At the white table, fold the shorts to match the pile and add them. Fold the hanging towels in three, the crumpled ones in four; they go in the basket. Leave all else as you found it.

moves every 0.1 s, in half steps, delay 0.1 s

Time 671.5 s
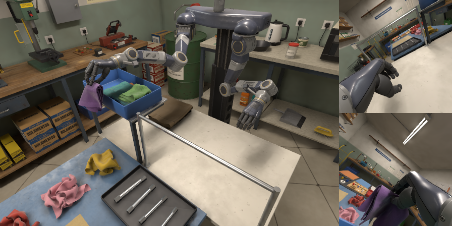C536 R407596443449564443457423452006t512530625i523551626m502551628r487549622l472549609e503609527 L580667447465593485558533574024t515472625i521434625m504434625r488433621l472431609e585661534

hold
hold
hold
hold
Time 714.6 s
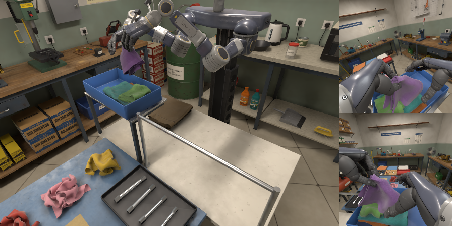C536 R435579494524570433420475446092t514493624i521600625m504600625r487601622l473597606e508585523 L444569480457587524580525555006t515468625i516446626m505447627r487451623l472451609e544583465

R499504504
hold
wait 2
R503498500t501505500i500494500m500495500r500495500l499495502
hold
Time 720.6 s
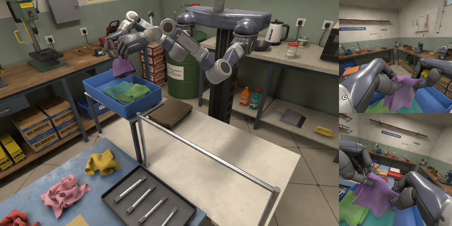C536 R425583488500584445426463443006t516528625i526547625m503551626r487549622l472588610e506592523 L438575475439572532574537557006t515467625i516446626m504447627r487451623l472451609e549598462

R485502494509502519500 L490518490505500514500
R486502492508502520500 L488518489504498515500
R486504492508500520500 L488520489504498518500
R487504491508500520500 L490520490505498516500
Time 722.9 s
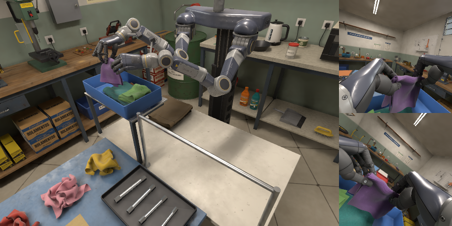C536 R413587483465585461443447437006t517529625i526548625m503551626r487549622l472588610e504604525 L429587468418546536557553563006t515467625i516446626m504447627r487451623l472451609e552620468

hold
hold
R500500500 L501500498
R496500495 L498500496
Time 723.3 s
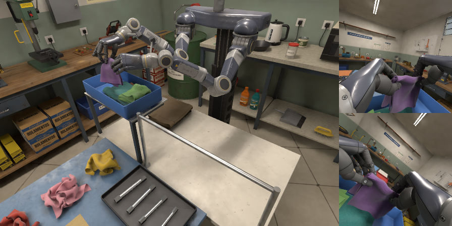C536 R413587483465585461443447437006t517529625i526548625m503551626r487549622l472588610e504604525 L429587468418546536557553563006t515467625i516446626m504447627r487451623l472451609e552620468

R493502493 L496500492501500498500
R491502491503500500500 L493500490
R491502489 L491502489503500500500
R491504489501500498500e491486499 L491504489503500500500
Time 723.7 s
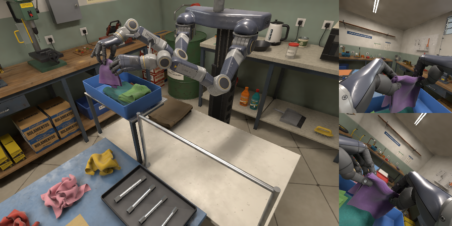C536 R412588480465586462443448436006t517529625i526548625m503551626r487549622l472588610e503604525 L427587466419546536558551563006t515467625i516446626m504447627r487451623l472451609e552618467

R490506490501500498500 L491506489501500498500
R490506490503500500500 L493506490502498497500
R490506490504500498500 L493506490
R493506490502500497500 L493508490504500498500
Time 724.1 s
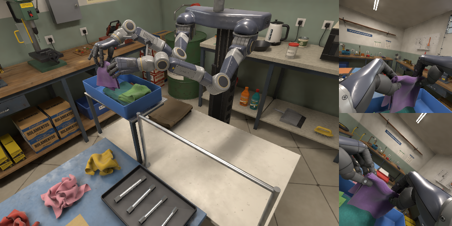C536 R409589477467587463442450435006t517529625i526548625m503551626r487549622l472588610e502602525 L425589463420547537558549565006t515467625i516446626m504447627r487451623l472451609e550616467

R491508491502500497500 L493508490504500498500
R491510491504500498500 L494508491504500498500e494488498
R493510493504500498500 L495510494502500497500e494488498
R495508494504500498500 L496510492502498497500e494492501
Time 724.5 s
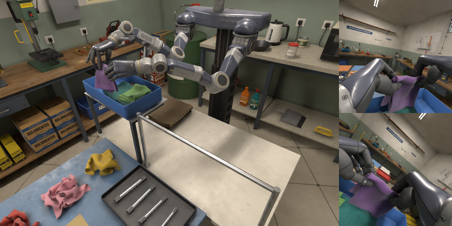C536 R407592475469589466441454434006t517528625i526548625m503551626r487549622l472588610e499601526 L422592461421547539560546566006t515467625i516446626m504447627r487451623l472451609e549614467

R495506496502500497500 L496508495504500498500
R498506499 L500506497504500498500
L502502501
R502500501
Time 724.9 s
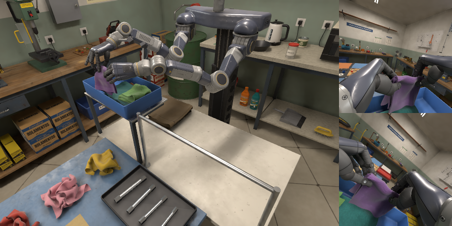C536 R406594474471590467440456434006t516528625i526548625m503551626r487549622l472588610e498600526 L421593459422548540561543567006t514467625i516446626m504447627r487451623l472451609e548613467

hold
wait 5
R502502504 L503500502
R504504505 L503504502
R504508505 L505508504
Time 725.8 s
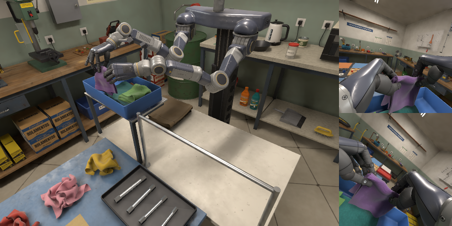C536 R406594474471590467440456434006t516528625i526548625m503551626r487549622l472588610e498600526 L421594459422548540560543567006t514467625i516446626m504447627r487451623l472451609e548613468

R505508506 L508508506
R507508507 L509506509
R509506509 L509504509
R509504511 L510506510
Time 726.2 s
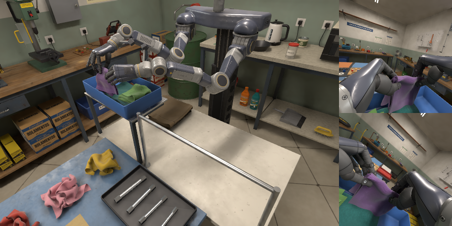C536 R407596475471590467440456434006t516528625i526548625m503551626r487549622l472588610e499602526 L422596460422548540560543567006t514467625i516446626m504447627r487451623l472451609e549615468

R511504513 L512504514
R512504514 L512502514
R512504514 L513502512
R511504513 L513502512
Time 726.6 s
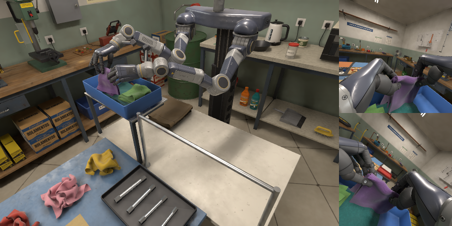C536 R409597477470590467440456434006t516528625i526548625m503551626r487549622l472588610e501604526 L424597463422548540560543567006t514467625i516446626m504447627r487451623l472451609e551618468

R511502513 L511502513
R511502513 L512502511
R511502513 L512502511
R511502513 L512502511
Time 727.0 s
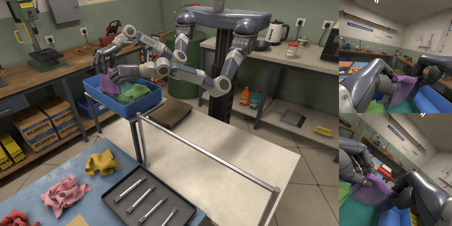C536 R411598479471590467440456434006t517528625i526548625m503551626r487549622l472588610e503606526 L426598465422548540560543567006t514467625i516446626m504447627r487451623l472451609e552620468

R511504513 L512502514
R511504513 L512504514
R511504513 L511504513498500499500
R511504513 L511502513
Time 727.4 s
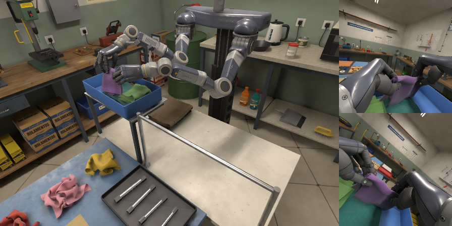C536 R413599481470590467440456434006t516528625i526548625m503551626r487549622l472588610e504608526 L428599467422548540560543567006t514467625i516446626m504447627r487451623l472451609e554623469

R509504511 L511502513497498500500
R509504511e508502499 L510504510
R509504511499500502500 L510504510
R507502510 L509502509
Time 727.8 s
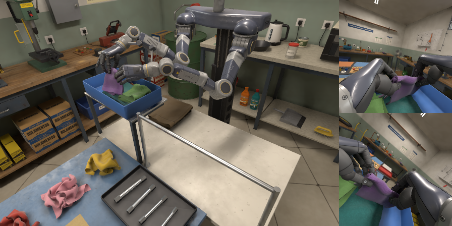C536 R414600483470590467440455434006t516528625i526548625m503551626r487549622l472588610e506609526 L430600469421549538560544567006t514467625i516446626m504447627r487451623l472451609e555625470

R507500507 L507500507497500500500e505498496
R504500505
hold
hold
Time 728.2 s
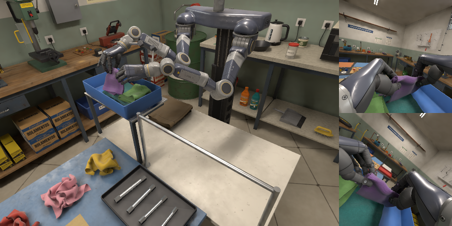C536 R415601484470589466440455434006t516528625i526548625m503551626r487549622l472588610e507610526 L431601470421549538560545566006t514467625i516446626m504447627r487451623l472451609e556626469

hold
R504500505 L505500504
R505500506 L507502507498498499500
R509502509 L510502510
R511504513 L512502511497498498500
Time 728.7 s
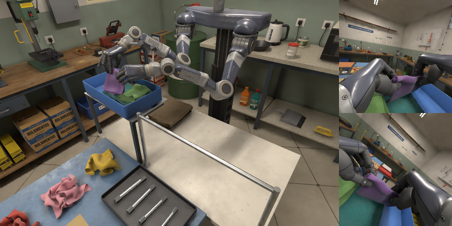C536 R416601485470589466440455434006t516528625i526548625m503551626r487549622l472588610e508611527 L431601471421550537560545566006t514467625i516446626m504447627r487451623l472451609e556626470

R511506513 L512504511498498496500
R511506513 L511504513498498496500
R509506514 L511506513498496496500
R511506515 L512506514495496496500
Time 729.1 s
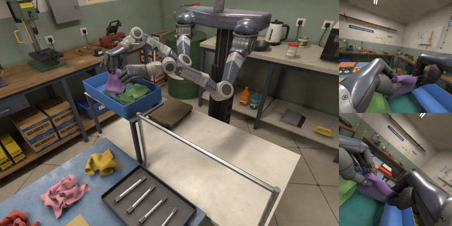C536 R418603487470589466440455434006t517528625i526548625m503551626r487549622l472588610e509613527 L433602473422552535560545566006t514467625i516446626m504447627r487451623l472451609e557628471

R512508514 L512506514495498496500
R511508513 L511506513498498496500
R509506511501498498500 L512506511499496494500
R509506511 L510506510497496493500
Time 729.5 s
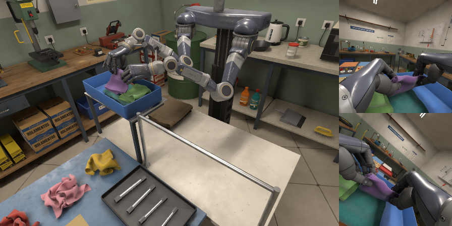C536 R420605489470589466440455434006t517528625i526548625m503551626r487549622l472588610e511615528 L436604475423555532560545566006t514467625i516446626m504447627r487451623l472451609e557630472

R507504510503500500500 L509504509
R507504507 L506502509
R504500505 L505500504498500499500
hold
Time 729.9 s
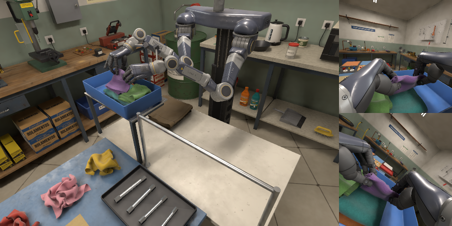C536 R421606491471590468440456433006t517528625i526548625m503551626r487549622l472588610e512616528 L437606477424558531560544567006t514467625i516446626m504447627r487451623l472451609e558631473

L502498501
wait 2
R504500505 L503500502
R505502506 L506500505501498498500
R505504506 L508502506
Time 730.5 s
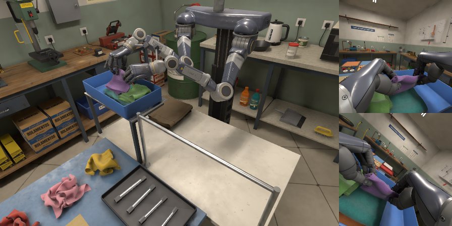C536 R421606491471590468440456433006t517528625i526548625m503551626r487549622l472588610e512616528 L437606477425558531561544566006t515467625i516446626m504447627r487451623l472451609e558631473

R507504507501500498500 L507504507
R507504510 L509506509500500497500
R507506510501500498500 L510506510
R507506510 L509506509500498497500
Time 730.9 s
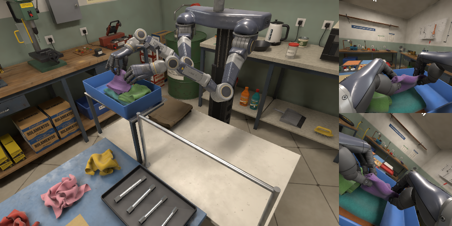C536 R423607492471590468439457433006t517528625i526548625m503551626r487549622l472588610e513617528 L438607478425559530561543567006t514467625i516446626m504447627r487451623l472451609e558632473

R507506510503500500500 L509506509498498496500
R507506507 L509504509499498494500
R507506507501500498500e504498498 L507506507
R506504509 L505504506500498497500
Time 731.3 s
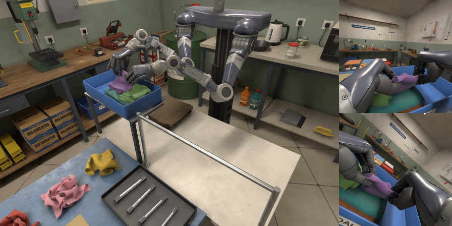C536 R424609494472591469439458433006t517528625i526548625m503551626r487549622l472588610e514619529 L440609480427561529561541567006t514467625i516446626m504447627r487451623l472451609e558633474

R505502506 L505502506
hold
L503500502
hold
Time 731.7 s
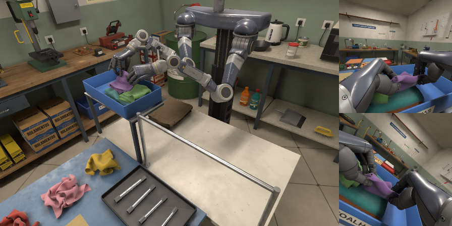C536 R425610495472591469439459433006t516528625i526548625m503551626r487549622l472588610e515619529 L440609481427562529561540568006t514467625i516446626m504447627r487451623l472451609e558634474

hold
L502498501
hold
Lt503471489m501511494r501502499l500499500
Lt502482494i504510496m500503497r500495500l499494501
Lt501498498i504496499m500492498r500488500l499482501
Lt500507499i503487499m501488499r500485499l500481501
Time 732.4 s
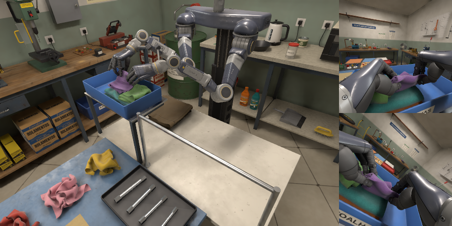C536 R425610495472591469439459433006t516528625i526548625m503551626r487549622l472588610e515619529 L440610480427562529561540568007t516467625i519445627m503445627r487447623l471447610e558634474

Lt499509500i501484499m501487498r501489499l501488499
Lt499508500i501489498m501490498r501491499l501494499
Lt499503500i501497499m500496499l501497499
L502500504498500499500i500502500r500497500
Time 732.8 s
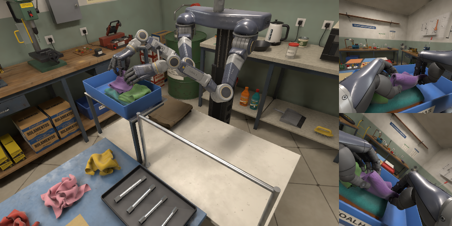C536 R425610495472591469439459433006t516528625i526548625m503551626r487549622l472588610e515619529 L440609480427562529561540568031t515476624i521429625m504430625r488433622l472431610e558634474

Lt500499501m500501501
L500498503500500500500t500499500
Lm500501500
hold
L503498502
L507498500
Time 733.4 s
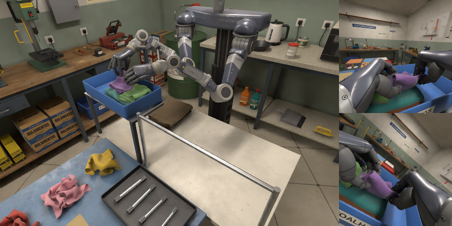C536 R425610495472591469439459433006t516528625i526548625m503551626r487549622l472588610e515619529 L440610480427563528561540568029t515475624i521431625m504431625r488431622l473429609e558634474

R502500504 L511498495e509496491
R504502505 L515498493t501499500r500504500l500504500
R506502505 L519496491t501494499i500503500m500501500r500505500l500505500
R506502505 L520494492t501490498i500505499m500502499
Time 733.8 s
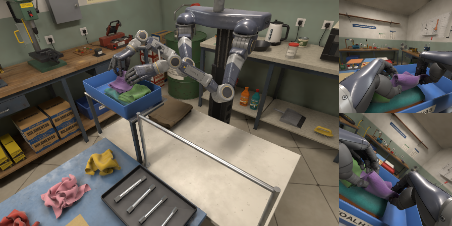C536 R425610495473591469439459433006t516528625i526548625m503551626r487549622l472588610e515619529 L442609479427563528561540568029t515475624i521431625m504431625r488432622l473430609e560633473

R504504505501500498500 L521492491t501491498i500505499m500503499r500503500
R503504507 L521490491t500496500m500502500r500502500l500502500
R504504505503500500500 L519488491t500501500i500500501r500502500
R504504505 L519488491t499509502i500495501m500497501r500494500l500494500
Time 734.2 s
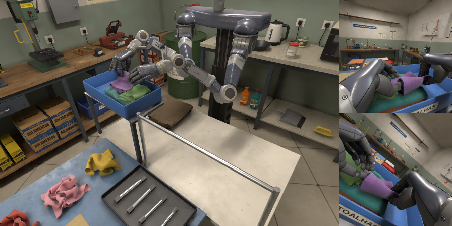C536 R425611496473591470438460432006t516528625i526548625m503551626r487549622l472588610e515619529 L446608477427563528561540568015t516466622i521437624m504434624r488437622l473435609e563634472

R504504505501498498500 L517486493
R504502505 L516484495l500495500
R504502505501500498500 L515484496
L514484498
